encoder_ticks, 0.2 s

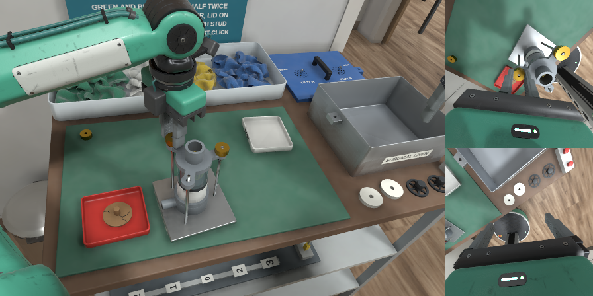R joints 107 44 -88 100 -75 102 -122, 570 -220 260, 0 0 -100, 0 -100 0, 110. L joints 92 61 -77 119 98 -102 -160, 486 286 178, 0 -1 -100, -63 -77 1, 23. Torso joints 588. Base. Camera 77 190 591, 70 1 -72, 13 -98 12
3269,2551,1051,3186,1194,3207,655,110,3093,2737,1168,3406,3163,891,232,23,588,0,0,2048

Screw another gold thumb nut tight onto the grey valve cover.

3269,2552,1051,3186,1194,3207,656,110,3092,2740,1169,3408,3162,896,260,38,588,0,0,2048
